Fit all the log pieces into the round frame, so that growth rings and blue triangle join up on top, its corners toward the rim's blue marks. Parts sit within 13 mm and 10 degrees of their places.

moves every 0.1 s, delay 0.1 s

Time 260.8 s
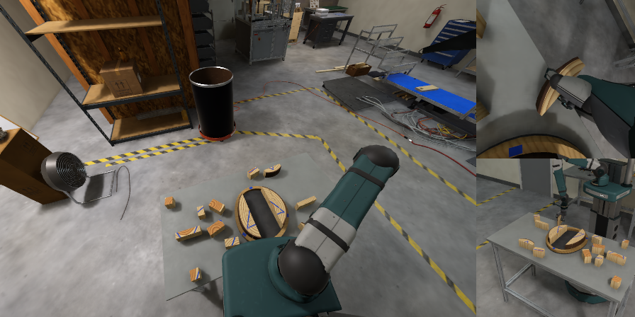C549 R584735325464580548547560435000t570582577i523552577m505552579e595588325

hold
R500499501
R500497503500499500500
R499494507500498500500
R499491511500497500500
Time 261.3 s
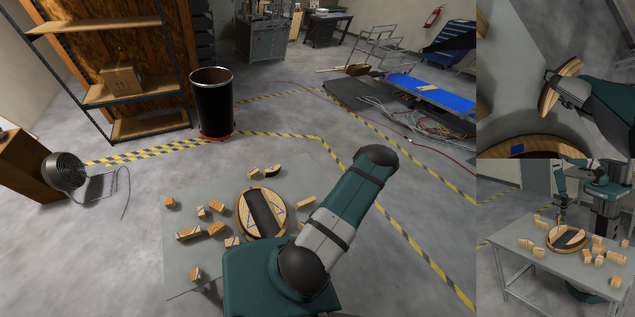C549 R584734326464580548548560436000t570580580i523552577m505552579e594587325

R498485515500495500500
R498479517500494500500
R496474514500492500500
R493471509500487500500
R489473500500480500500
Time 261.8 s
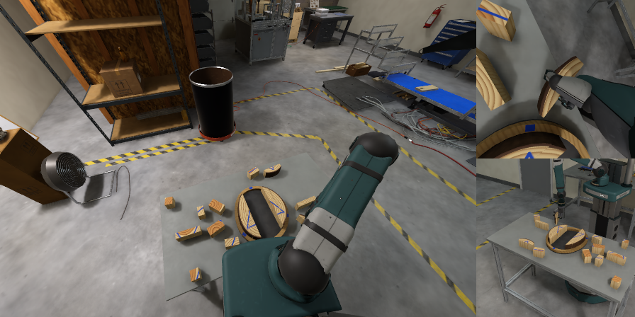C549 R582723333458580543555560442000t570580580i523552577m505552579e587577326

R486478492500472500500
R485486484500463500500
R485493480500456500500
R487498478500453500500
R490499479500451500500
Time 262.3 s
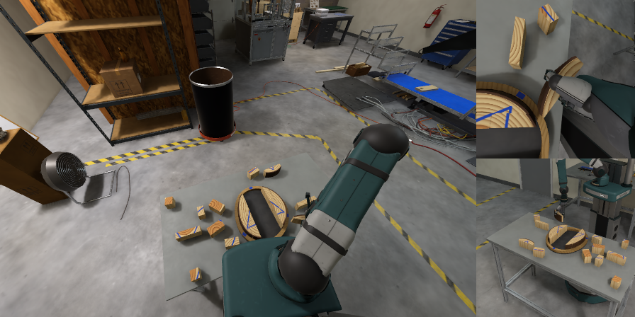C549 R573715325440580509579560488000t570580580i523552577m505552579e582568322

R492499481500451500500
R495498485500450500500
R497499488500450500500
R498499491500451500500
R499499496500451500500
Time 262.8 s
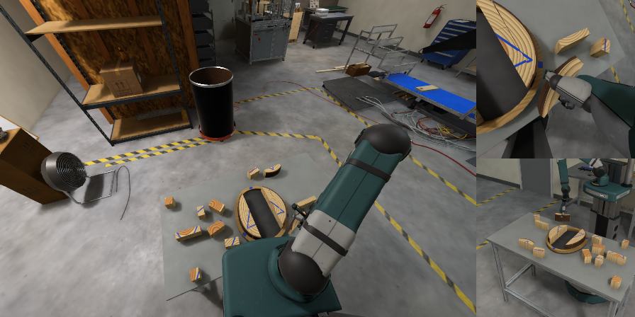C549 R571715314457580458557560556000t570580580i523552577m505552579e583567321

R499499500500450500500
R498499503500451500500
R497499506500451500500
R495499510500451500500
R493499512500451500500
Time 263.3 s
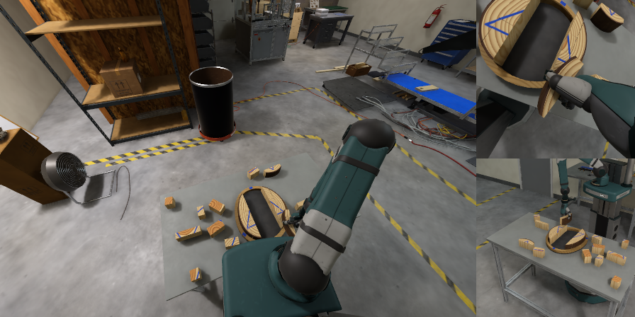C549 R572714315509580440488560579000t570580580i523552577m505552579e577567325

R489499513500450500500
R486499514500451500500
R482499515500451500500
R479499514500451500500
R475499513500451500500
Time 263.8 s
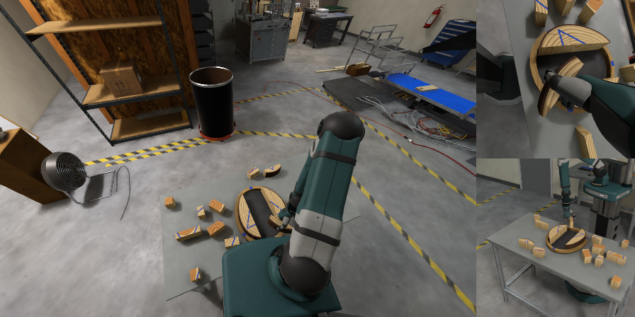C549 R566714324553580472429560537000t570580580i523552577m505552579e563566332

R474500511500454500500
R476501508500461500500
R480501505500470500500
R487501502500481500500
R494501500500490500500
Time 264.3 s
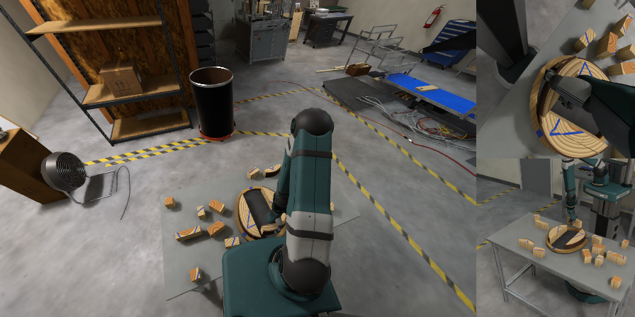C549 R554714330559580514422560481000t570580580i523552577m505552579e546567336

R497501500500495500500
hold
R499500501500499500500
hold
hold
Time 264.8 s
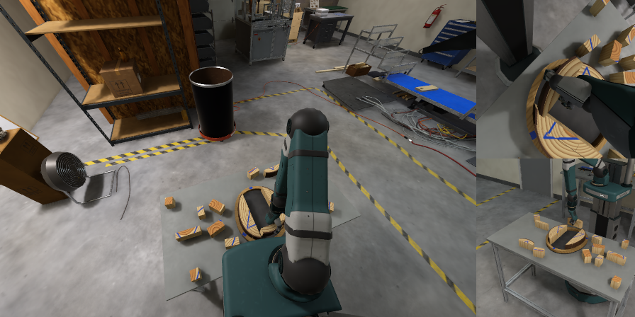C549 R552715330557580519424560475000t570580580i523552577m505552579e544567337

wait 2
R500500500
R500502501500499500500
R501506502
R501512501
R500517500499499500500
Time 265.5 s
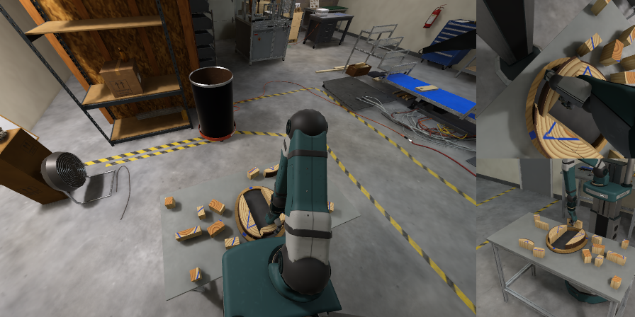C549 R553716331557580519424560475000t570580580i523552577m505552579e544569338

R500521500
R500522500500500500500
R500520499
R500517498
R501514497
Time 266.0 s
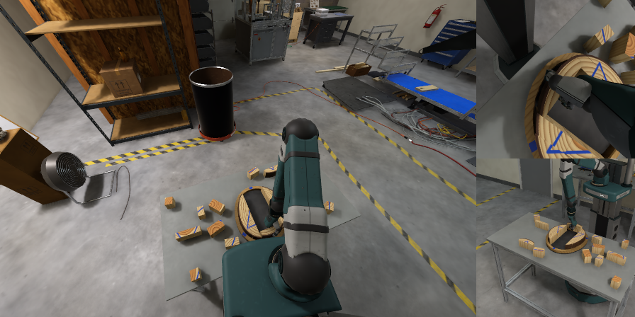C549 R552728330557580519424560474000t570580580i523552577m505552579e544580344

R501511496
R501507497
R500504498
R500502500
hold
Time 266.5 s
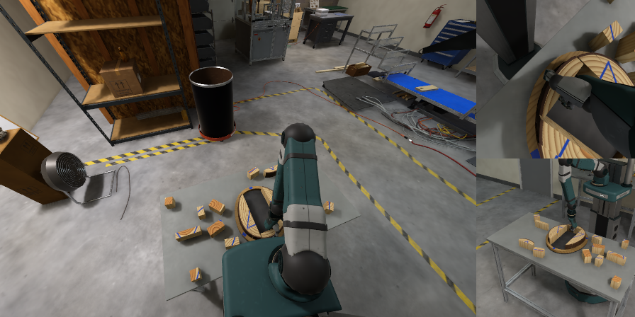C549 R553732329557580519424560474000t570580580i523552577m505552579e545586347

hold
Rt511495498
Rt515492498
Rt515492498
Rt514490497
Rt513490497
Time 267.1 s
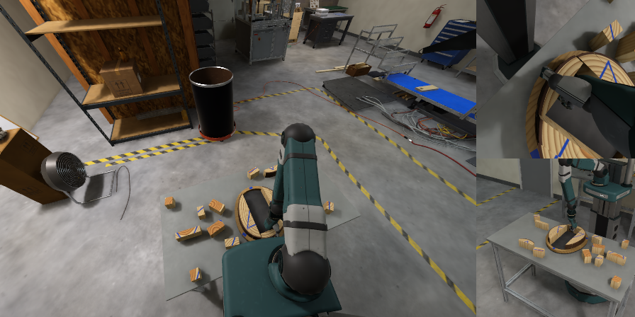C549 R553732329557580519424560474000t583574578i522552577m505552579e545586347

Rt513489496
Rt512488496
Rt511489495
Rt508491496
hold
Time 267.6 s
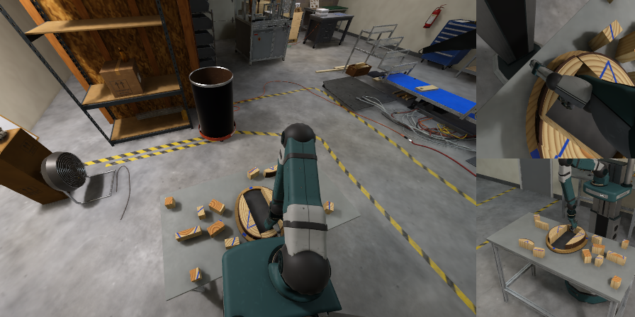C549 R553732329557580519424560474000t602558573i522552577m505552579e545586347

Rt503497498
hold
Rt502501495
R500495500
R500487500t501502496
R500475501t501502497
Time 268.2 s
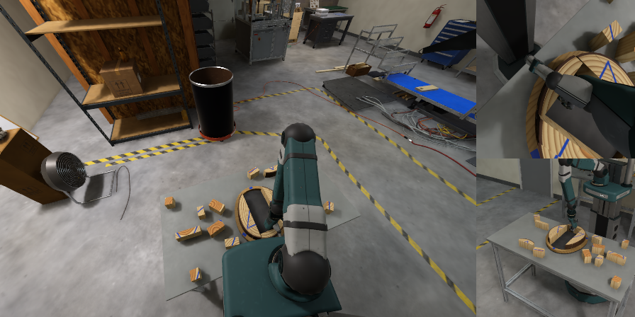C549 R553732329557580519424560474000t608553566i522552577m505552579e545586347

R500467501t501501497
R500471501t501501497
R500480500t499503497
R500489500t499504498
R500495501t498504499
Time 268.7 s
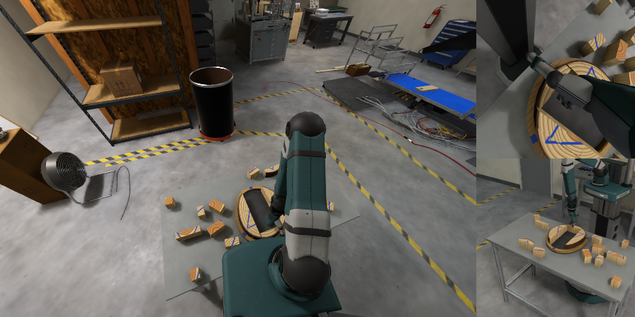C549 R553718330557580519424560474000t609555562i522552577m505552579e544571339

R500498500t499503499
R500499500
hold
Rt499501500
R503500502
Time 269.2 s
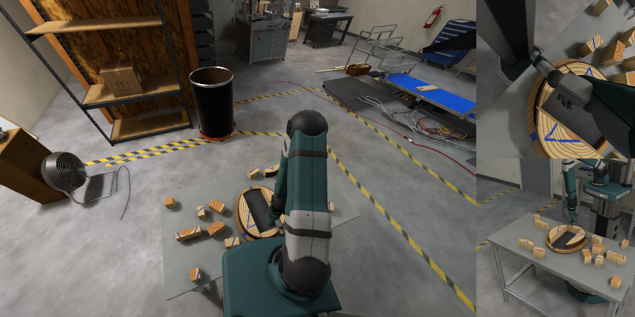C549 R553716330557580519424560474000t607560560i522552577m505552579e544569338

R514501513
R528501527
R542502540
R550502547500498500500t500501499
R553502550500495500500
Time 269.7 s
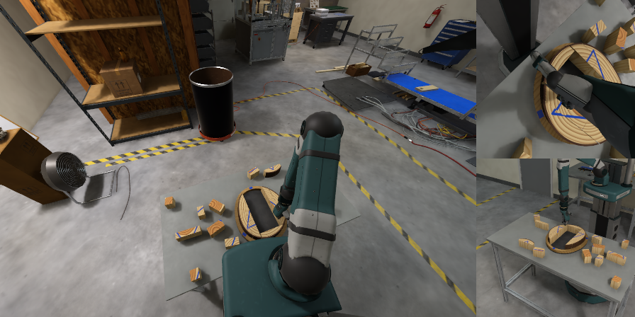C549 R567717343557580519424560474000t606561560i522552577m505552579e554570337

R551502548500493500500
R544502541501492500500
R532502531501493500500t501500499
R518501518
R507500507t501499499
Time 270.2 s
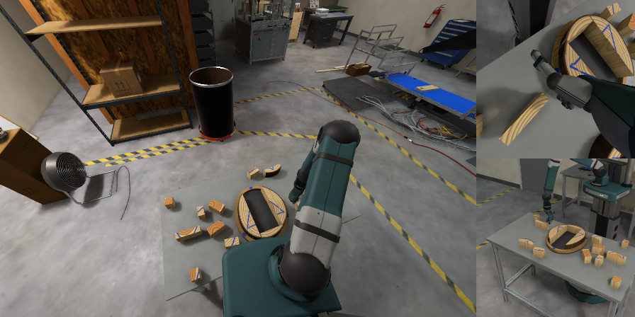C549 R589718365554580526428560465000t607561559i522552577m505552579e567576336

Rt501498499
Rt502498499
R500500500500499500500t502498499
hold
Rt502498499
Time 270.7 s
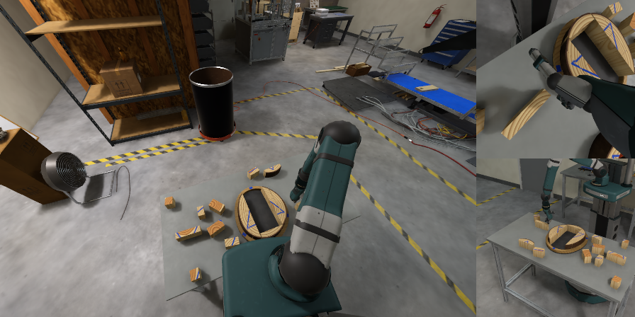C549 R590718366554580527428560464000t609559557i522552577m505552579e568576337

R501500501t502497499
R512502506500502500500t502498499
R524503512500505500500t501498499
R535505516500506500500t501499499
R541507519500506500500
R535513516500505500500t500500499
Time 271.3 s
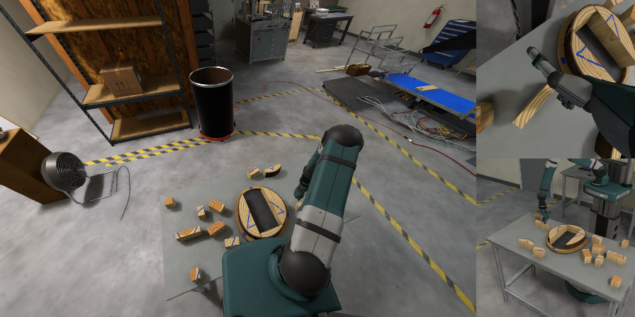C549 R600719371555580524427560468000t612556556i522552577m505552579e573581337

R525519512501504500500
R513525507t500501499
R504528502t500501500
R500523500t500501500
R499515500t500501499
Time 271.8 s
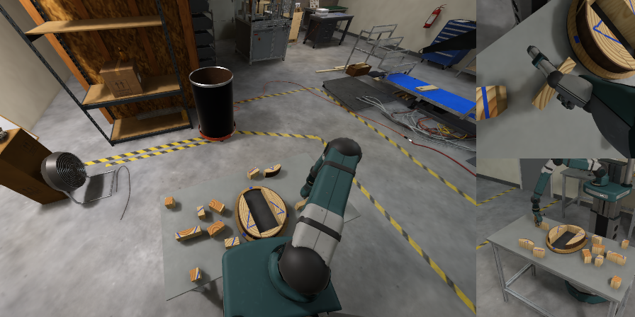C549 R611731376556580520425560473000t612556555i522552577m505552579e580595339

R499507499500500500500t500500499
hold
hold
Rt499489511
Rt497488516
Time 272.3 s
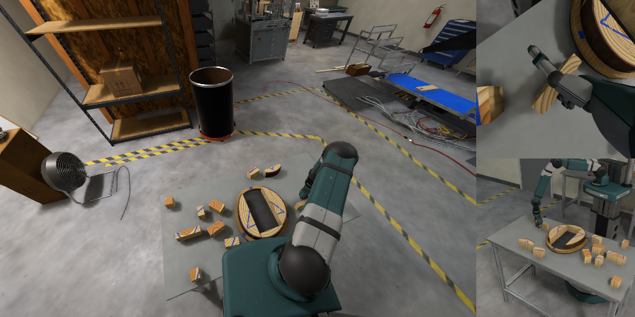C549 R611735376557580520425560473000t612557554i522552577m505552579e580598339

Rt496490516
Rt485510519
Rt478516518
Rt478517513
Rt479518505
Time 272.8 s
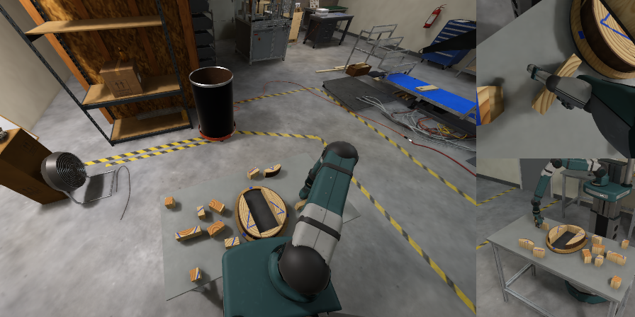C549 R611735376557580520425560473000t594558583i522552577m505552579e580598339

Rt479518499
Rt479517497
Rt481513495
Rt484509494
Rt486506493
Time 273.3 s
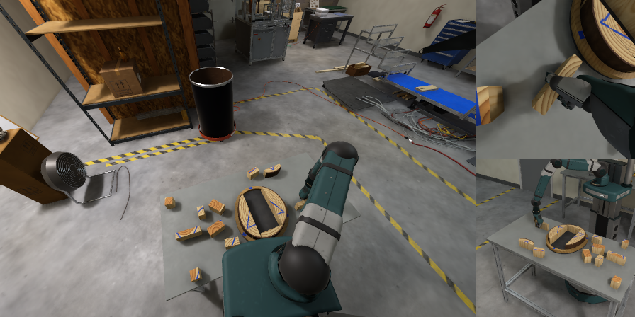C549 R611735376557580520425560473000t564582582i522552577m505552579e580598339

Rt489506494
Rt487506494
R500499500t486506494
R500494500
R500486500t486505495
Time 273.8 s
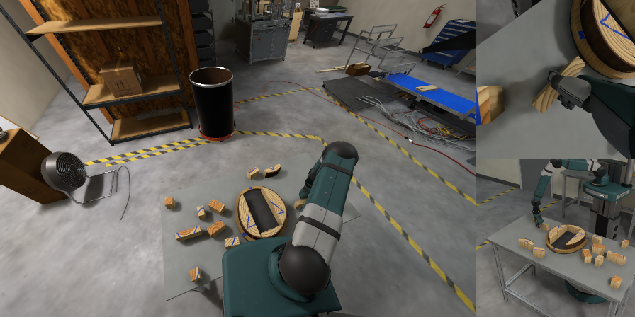C549 R611734376557580520425560473000t560586577i523552577m505552579e580598339

R500472500t486505495
R498460499
R489461494500501500500
R478470486500503500500
R463483477500505500500
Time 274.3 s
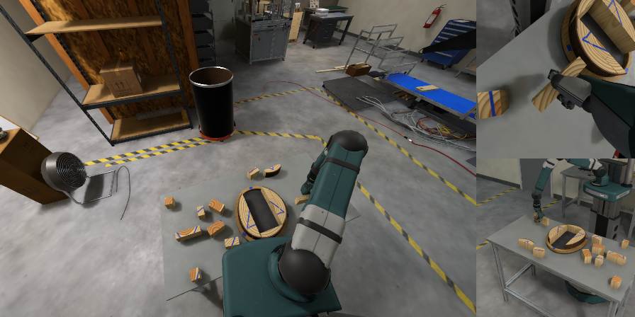C549 R608718374557580520425560474000t560587576i523552577m505552579e577584336

R450493470499505500500
R443497469499505500500
R441498471499504500500
R441498470
R441498468
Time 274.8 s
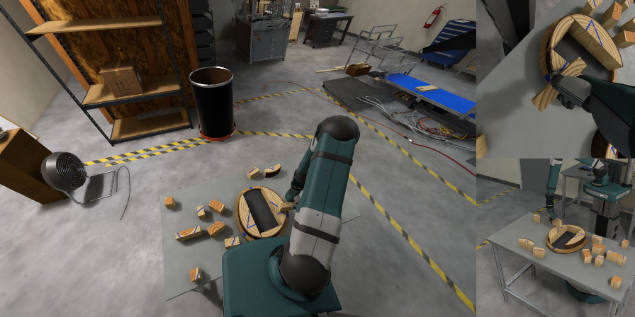C549 R580714358558580515423560480000t560587576i523552577m505552579e564571335

R442498466500498500500
R445499466500496500500
R458501473499496500500
R473503482499497500500
R486503490
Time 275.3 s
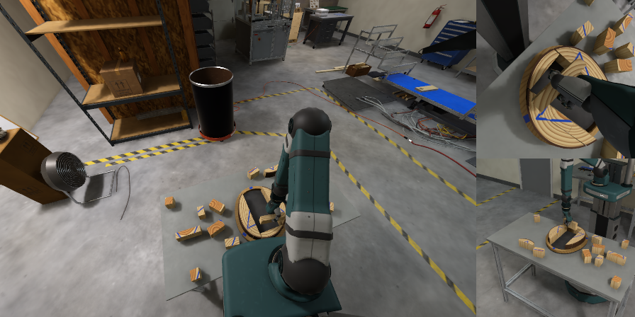C549 R553714342558580518424560477000t560587576i523552577m505552579e545566336

R495501496
R499500499
hold
hold
R499500501500497500500
R498501502500494500500
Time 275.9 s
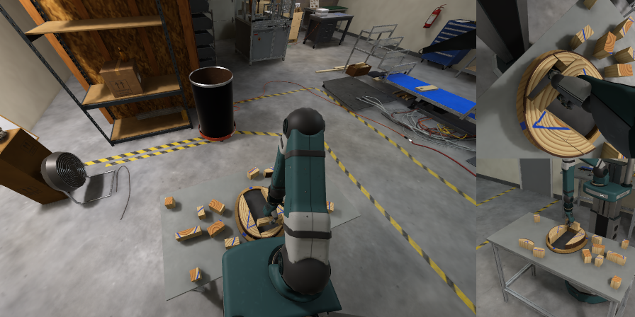C549 R550714340557580518424560476000t560587576i523552577m505552579e541567337

R497504503500492500500
R496507503500491500500
R497513502500493500500
R499519501500496500500
R500524501
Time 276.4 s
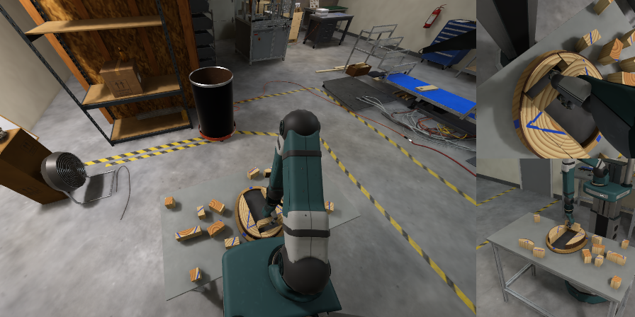C549 R549718341554580526428560466000t560587576i523552577m505552579e539570339

R500526500
R500524500
R500519500
R500512499
R500507499
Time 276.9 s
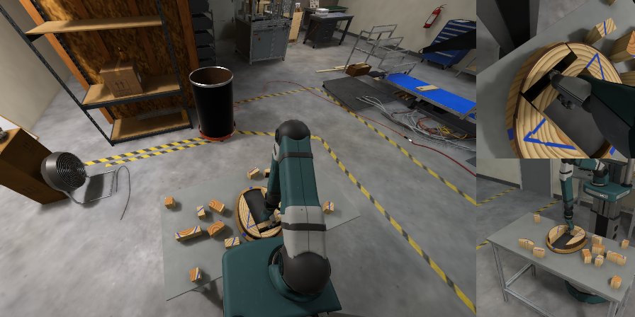C549 R549731342554580527428560465000t560587575i523552577m505552579e540583346

hold
hold
hold
Rt508496502
Rt513494503
Rt514492502
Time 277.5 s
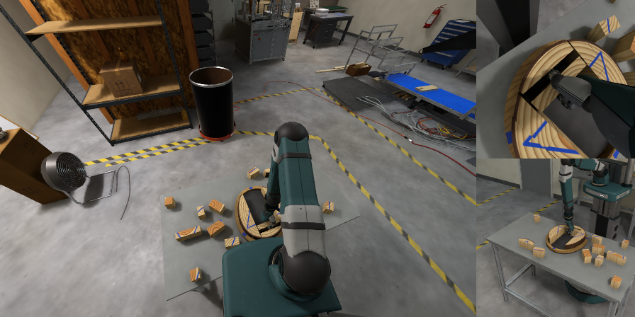C549 R549732342554580526428560465000t564585576i522552576m505552579e540585347

Rt511493501
Rt506496501
Rt499501500
Rt495504500
Rt495503500
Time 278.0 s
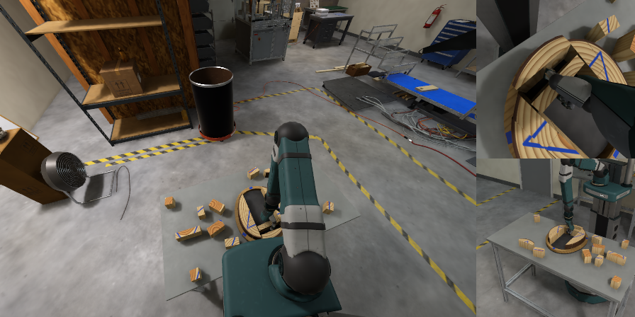C549 R549732342554580526428560465000t573580578i522552577m505552579e539585347

hold
Rt498501500
Rt498501500
hold
Rt499501500
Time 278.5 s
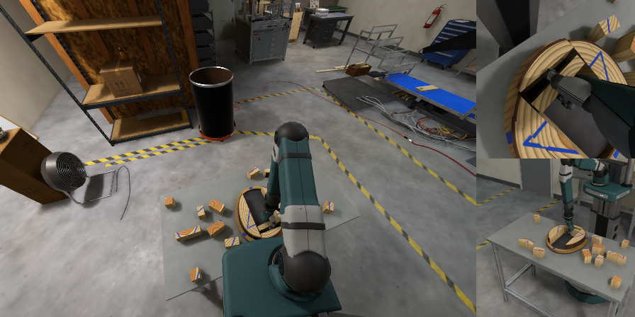C549 R549732342554580526428560465000t568583578i522552577m505552579e540585347

hold
R500498500
R500493500
R499489501
R499488501
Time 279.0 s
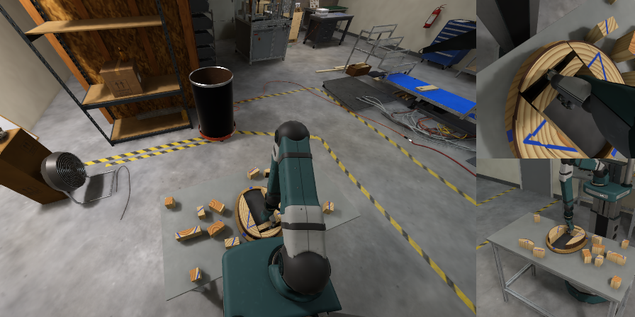C549 R549730342554580526428560465000t567584578i522552577m505552579e539584346

R500491500
hold
hold
hold
Rt518493494
Rt526486493
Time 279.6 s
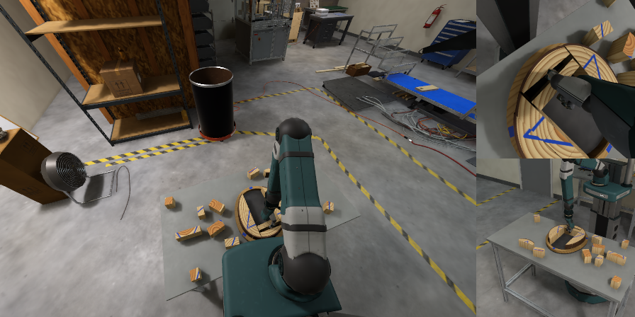C549 R548727342554580526428560465000t567584578i522552577m505552579e539580345

Rt526486492
Rt523483490
Rt517486489
Rt512489490
Rt508491491
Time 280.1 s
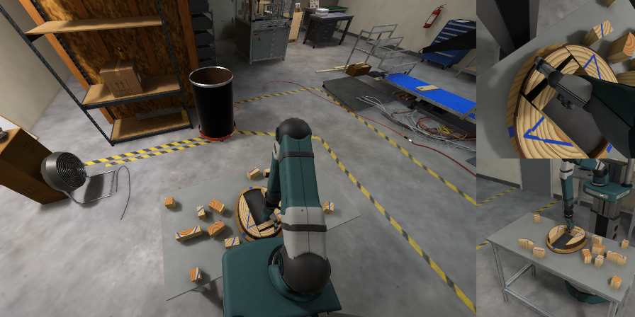C549 R548727342554580526428560465000t602564566i522552577m505552579e539580345

Rt505493494
Rt502495497
hold
Rt500500499
hold
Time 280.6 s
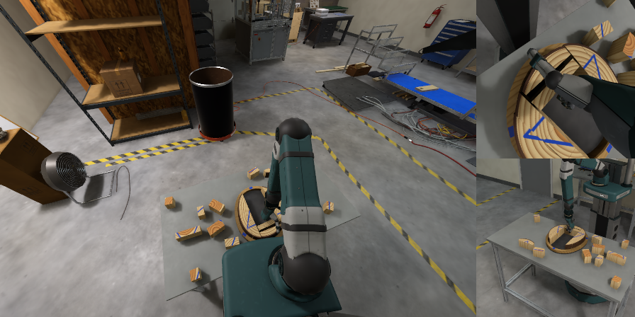C549 R548727342554580526428560465000t610554557i522552577m505552579e539580345

R500501500t500501499
R501506501500504500500t500501499
R503512501500509500500
R503515501500511500500t500500499
R503515499500510500500t501499499
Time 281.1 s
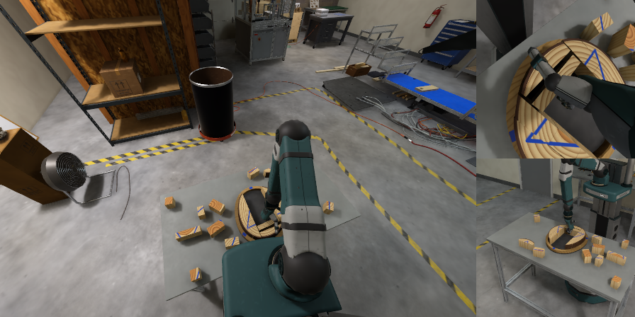C549 R549731342556580522425560472000t610555555i522552577m505552579e540583346

R503509495500506500500
R503503490
R504500487t500500499
R505500485t500499499
R504500488t500500499
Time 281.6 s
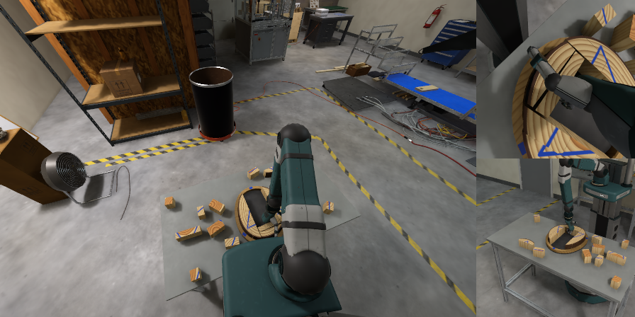C549 R551734337558580517423560477000t611554554i522552577m505552579e542587348

R503499493
R500498499t500501499
R498496503
R499492503t500501499
R500486502
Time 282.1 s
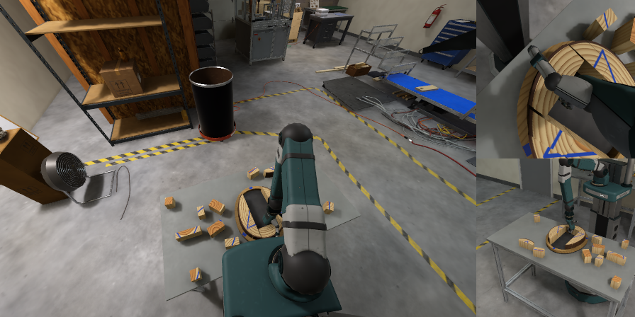C549 R552733336558580517423560477000t611555553i522552577m505552579e543587347

R500474502t500501499
R499464502
R499469500
R500479500t500500499
R501489501
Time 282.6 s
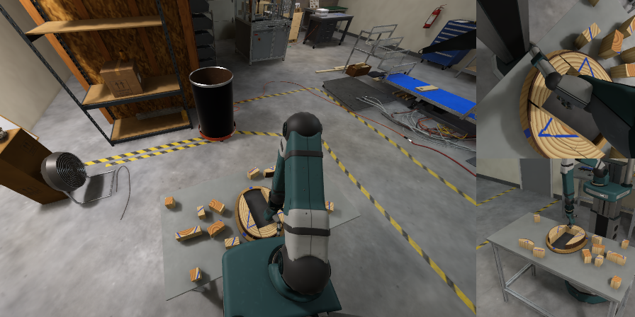C549 R551719337558580518424560477000t611556552i522552577m505552579e543572341

R501495500t500500499
R500498500t500501499
hold
Rt499502499
Rt500501499
R501500500500501500500t500501499
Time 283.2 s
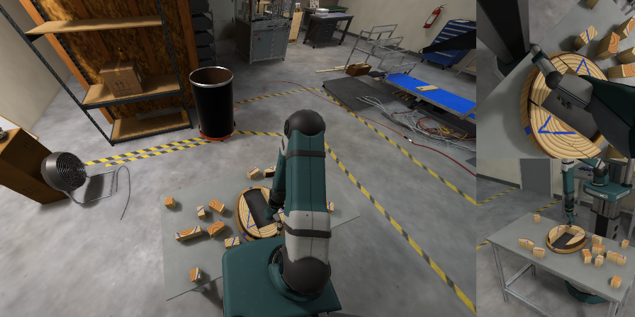C549 R552717336558580517424560477000t610557550i522552577m505552579e542569338

R506500500500507500500
R512500500500515500500
R521500498500528500500
R527500496500539500500
R529500494500546500500
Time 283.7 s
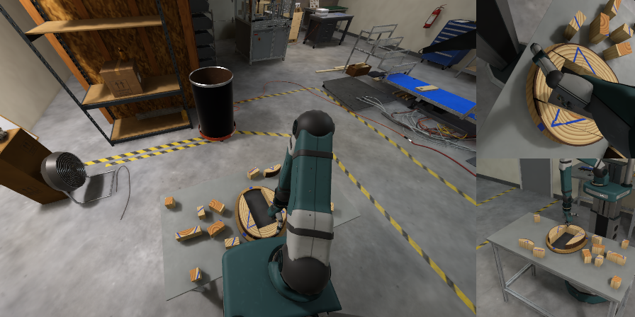C549 R559717335560580498420560502000t610558549i522552577m505552579e548569338

R529501492500548500500
R526501490500548500500t500500499
R522500489500549500500t500500501
R519500490500549500500
R516500491500549500500
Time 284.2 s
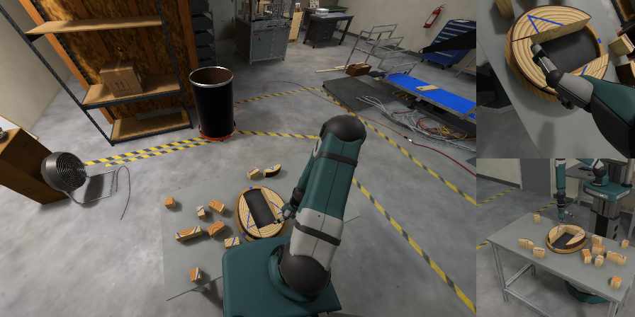C549 R571717329535580451453560565000t610558549i522552577m505552579e566570333

R512501492500549500500
R509501494500548500500t500499499
R507501498500548500500
R506500501501549500500
R506500504501549499500t500501499
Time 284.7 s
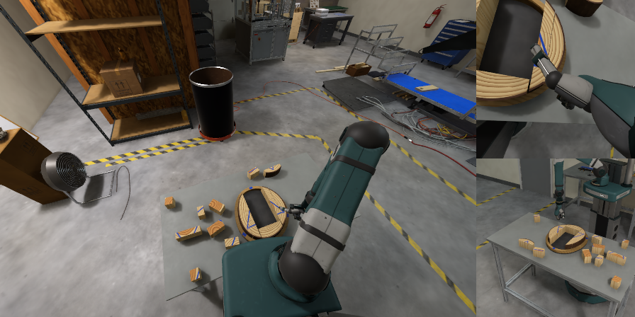C549 R575717325482580442523561576000t610557549i522552577m505552579e577570328

R505501507500549500500
R504501510500548500500t500501500
R504501512500548500500
R505501513500549500500t500500501
R506501515500549500500
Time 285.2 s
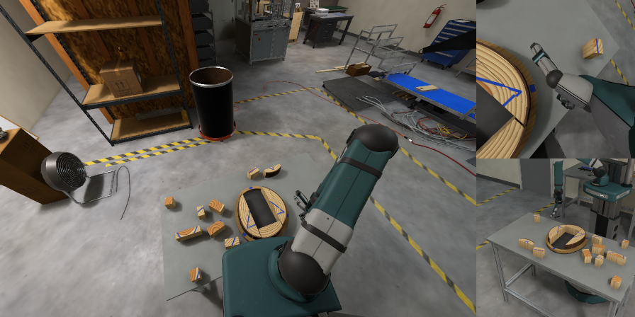C549 R576718332443580479575560527000t610558549i522552577m505552579e581570325

R510501520500549500500
R515501526500549500500
R521500530500549500500t500499500
R525500532500549500500
R529501533500549499500t500500499
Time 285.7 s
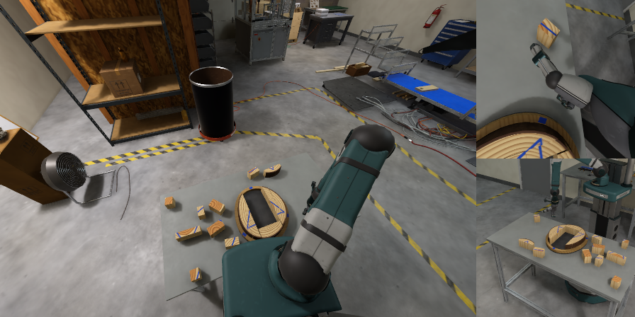C549 R585718347449580533566560456000t610557550i522552577m505552579e581572326

R533501532501549499500
R537501530500548500500t500501500
R539500528500548500500t500500501
R541500525500548500500
R539501522500544500500
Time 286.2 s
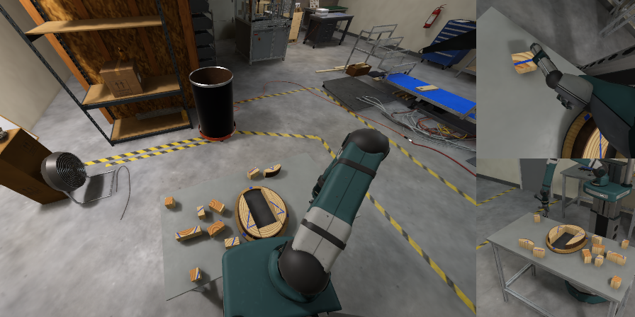C549 R606718365495580560506560420000t611558549i522552577m505552579e582577329

R529501514500532500500t500500499
R519500508501520499500
R510499503501511499500
R504500501
R501500500500501500500t500500501
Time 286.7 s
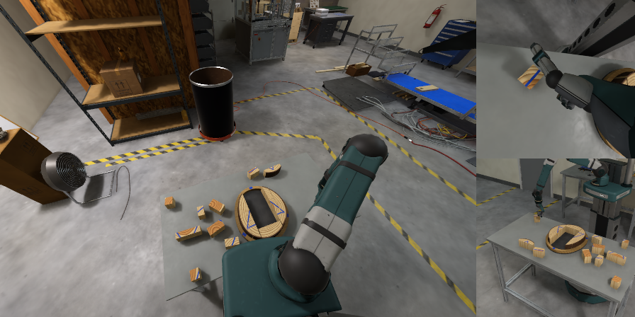C549 R619719370522580556471560426000t610558549i522552577m505552579e586582330

hold
R500500500
hold
R502501501t501499499
R513503502500502500500t501498498
R524507503500504500500
R527515504500504500500
